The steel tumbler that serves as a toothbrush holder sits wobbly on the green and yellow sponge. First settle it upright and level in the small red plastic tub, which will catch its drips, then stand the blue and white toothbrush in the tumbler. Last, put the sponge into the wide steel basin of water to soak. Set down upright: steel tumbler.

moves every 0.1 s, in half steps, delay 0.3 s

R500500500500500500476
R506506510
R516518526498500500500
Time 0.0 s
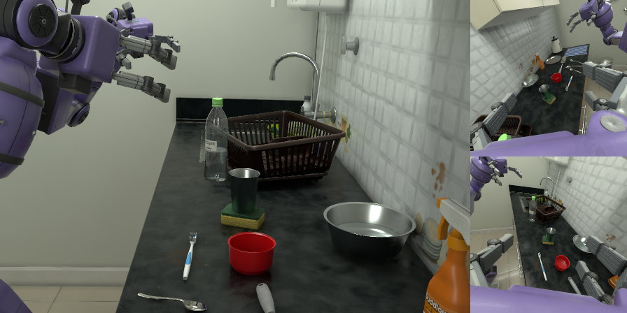C516 R458528468539539583591499458128e406581394 L447530600551527418414512450128e370582665

R530534548496500502500
R542544566494500504500
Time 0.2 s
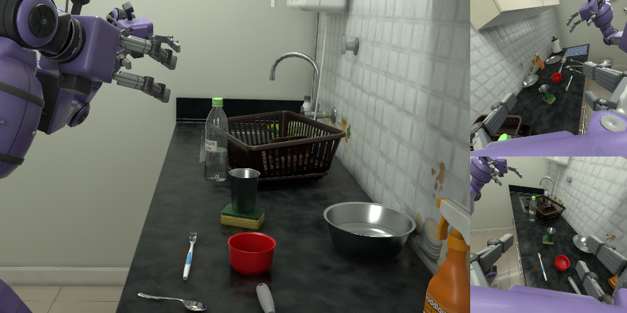C516 R459529468539539583591499458128e406581394 L447530600551527418414512450128e370582665

R547552574494502502500
R549556576496502502500
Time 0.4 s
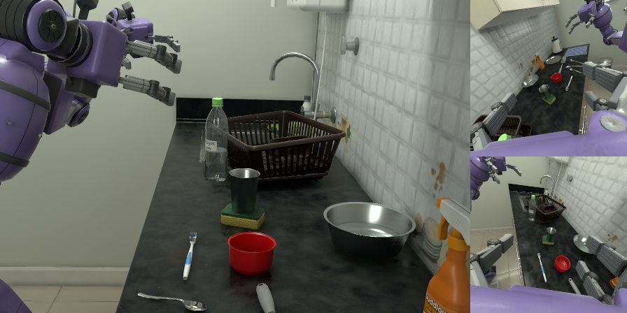C516 R462532473539541583591499458124e407580394 L447530599551527418414512450128e370582665

R549554578496502502500
R549554578494502502500
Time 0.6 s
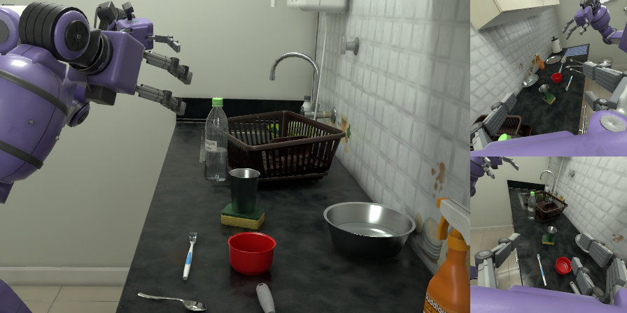C516 R467538481538543582591499458104e408578394 L447530600551527418414512450128e370582665

R549554578494500502500
R549554576496500504500e540450512
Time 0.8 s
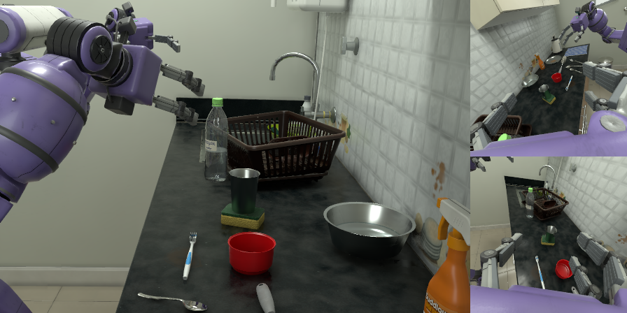C516 R473544490538545581591499458104e410575394 L447530599551528418414512450128e370582665

R551554576496502504500e556464522
R551554576494502502500e572488533
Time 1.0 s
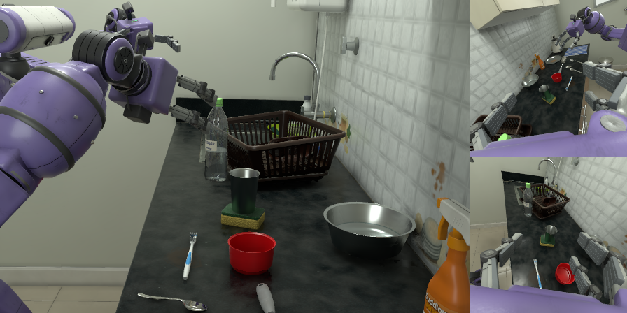C516 R478550499537548579591499458104e413568394 L447530600551528418414512450128e370582665

R551554578494502502500e582516543
R551554578496502502500e586532557
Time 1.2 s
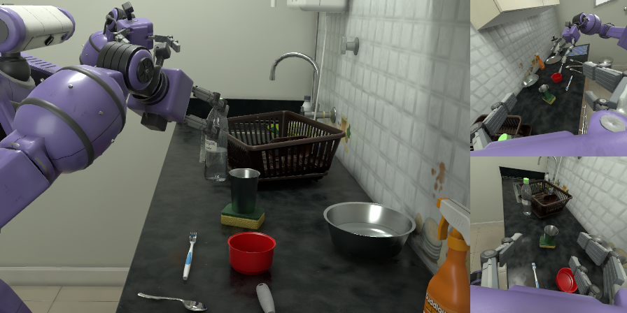C516 R483556507537550578591500458104e419564396 L447530599551528418414512450128e370582665

R549556578494502502500
R549554578494502502500
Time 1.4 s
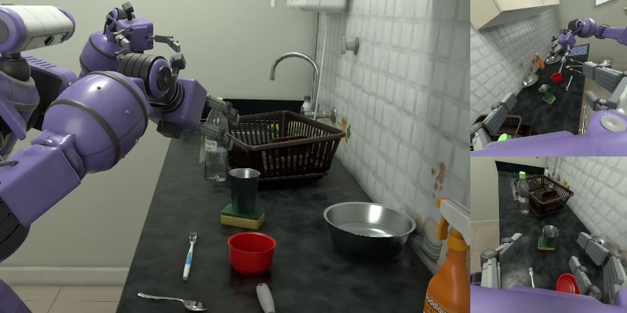C516 R489562515536552577590500457104e428565401 L447530600551528418414512450128e370582665

R547550574494502502500
R540544566496502502500
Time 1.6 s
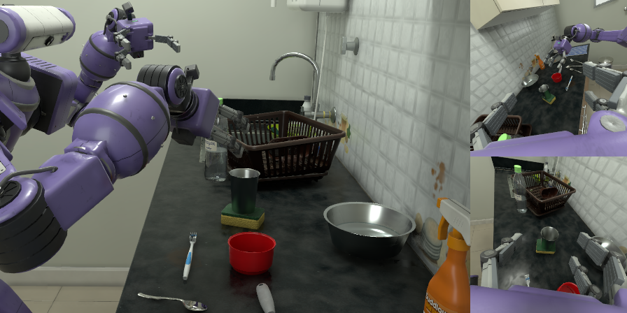C516 R494568524536554576590500457104e437569408 L447530599551528418414512450128e370582665

R532534552496502502500
R522524534
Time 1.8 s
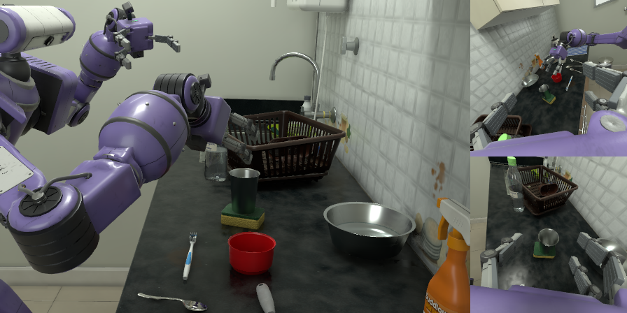C516 R499574532536556574590500457104e445573416 L447530600551528418414512450128e370582665

R512512520
R504506508
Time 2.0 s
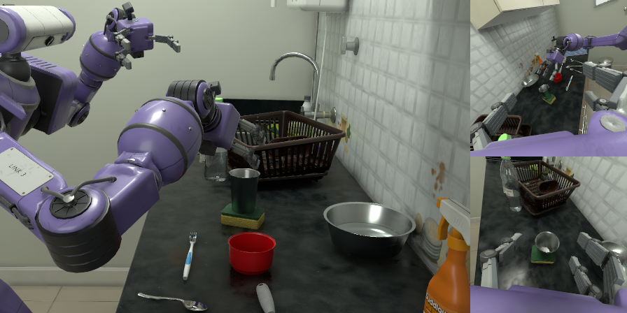C516 R503578538535558574590500457104e450576421 L447530600551528418414512450128e370582665

hold
hold
